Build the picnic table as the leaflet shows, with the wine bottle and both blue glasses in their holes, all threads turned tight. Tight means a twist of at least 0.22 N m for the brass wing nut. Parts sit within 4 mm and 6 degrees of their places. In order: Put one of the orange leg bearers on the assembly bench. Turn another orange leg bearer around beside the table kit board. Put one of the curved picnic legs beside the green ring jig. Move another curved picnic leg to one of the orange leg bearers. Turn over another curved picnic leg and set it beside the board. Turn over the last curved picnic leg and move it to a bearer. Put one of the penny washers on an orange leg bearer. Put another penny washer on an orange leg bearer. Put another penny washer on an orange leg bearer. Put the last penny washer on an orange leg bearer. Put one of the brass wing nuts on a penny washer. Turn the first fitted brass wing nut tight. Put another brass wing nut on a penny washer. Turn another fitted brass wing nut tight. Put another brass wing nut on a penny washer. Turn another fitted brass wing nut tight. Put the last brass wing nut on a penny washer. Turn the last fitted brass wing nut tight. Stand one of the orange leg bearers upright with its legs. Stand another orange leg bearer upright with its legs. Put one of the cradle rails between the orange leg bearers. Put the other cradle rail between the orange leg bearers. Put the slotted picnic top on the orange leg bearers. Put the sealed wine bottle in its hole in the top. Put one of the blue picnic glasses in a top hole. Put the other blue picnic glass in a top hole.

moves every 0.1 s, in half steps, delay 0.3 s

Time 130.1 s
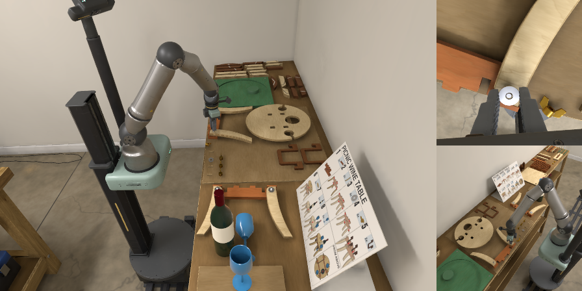C538 R476716563496600501534502406023e449593506

R500508500
R499508502
R497508501
R500504500
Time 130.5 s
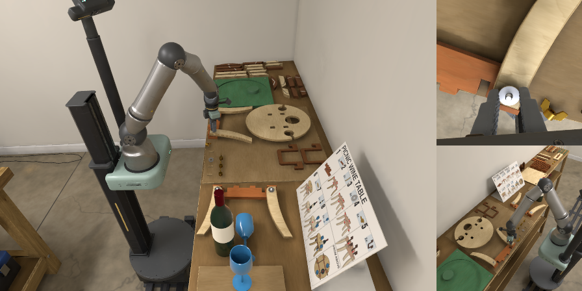C538 R476717563496600501534502406023e450593506

hold
hold
hold
R500500500500500500513
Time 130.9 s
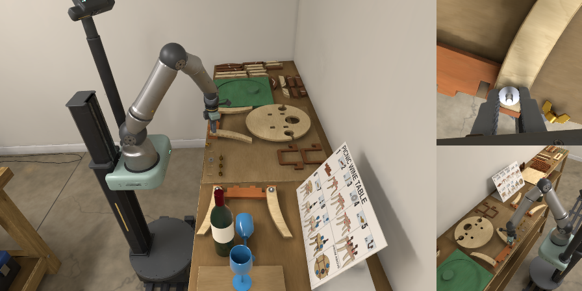C538 R476719563496600501534502406023e451594507

hold
hold
hold
hold
hold
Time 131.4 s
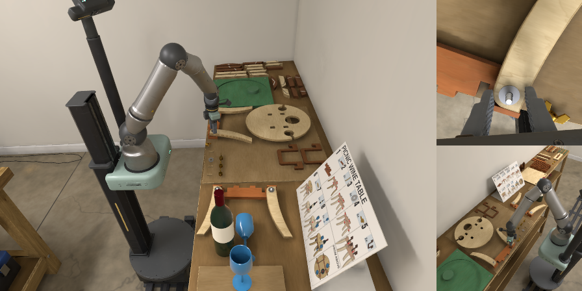C538 R476719563496600501534502406036e451594507

R500478500
R500458496500504500500
R499462476498528499500
R499480454497554501500
R495498437497572501500
R494512427498584499500
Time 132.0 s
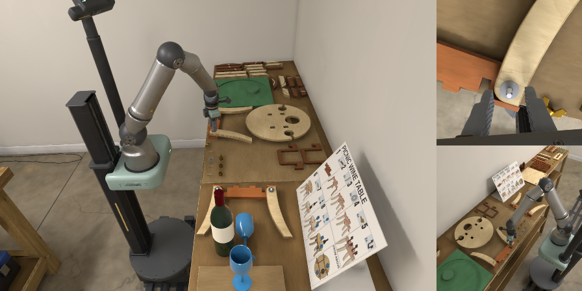C538 R476714562496600501533502406036e448592505

R495518423498588499500
R493520422498588499500
R493520422498588499500
R494520425498588499500
